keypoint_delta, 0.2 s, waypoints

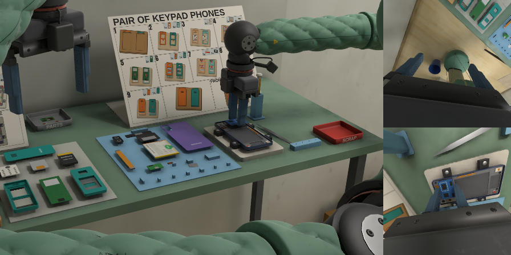R 131 561 1322, 0 100 -1, 45 -1 -89, 32. L -204 302 785, 0 100 0, 64 0 77, 110. Camera 604, 1 41 91, 100 -3 0

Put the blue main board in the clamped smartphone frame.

R499502497501501499496501506 L500500500500500499500500499
